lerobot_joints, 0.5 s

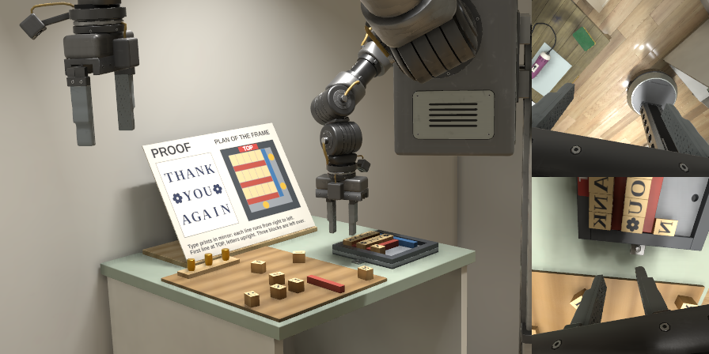R joints 76 68 -118 119 -55 -23 -123, 327 -430 82, 1 0 -100, -97 23 -1, 38. L joints -27 135 24 104 -68 35 131, 461 469 457, 0 0 -100, 0 -100 0, 110. Torso joints 905. Camera -30 1496 621, 26 -94 -21, -97 -26 -4
{"right_j1.pos": 76.2, "right_j2.pos": 68.4, "right_j3.pos": -118.1, "right_j4.pos": 118.7, "right_j5.pos": -54.5, "right_j6.pos": -23.2, "right_j7.pos": -122.6, "right_grip.pos": 34, "left_j1.pos": -27.1, "left_j2.pos": 134.6, "left_j3.pos": 24.0, "left_j4.pos": 103.9, "left_j5.pos": -68.3, "left_j6.pos": 34.6, "left_j7.pos": 130.9, "left_grip.pos": 100, "t1.pos": 904.6}

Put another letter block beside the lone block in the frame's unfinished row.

{"right_j1.pos": 78.4, "right_j2.pos": 54.6, "right_j3.pos": -117.9, "right_j4.pos": 103.3, "right_j5.pos": -54.4, "right_j6.pos": -14.6, "right_j7.pos": -143.2, "right_grip.pos": 34, "left_j1.pos": -27.1, "left_j2.pos": 134.6, "left_j3.pos": 24.1, "left_j4.pos": 104.2, "left_j5.pos": -68.3, "left_j6.pos": 34.5, "left_j7.pos": 131.1, "left_grip.pos": 100, "t1.pos": 905.8}
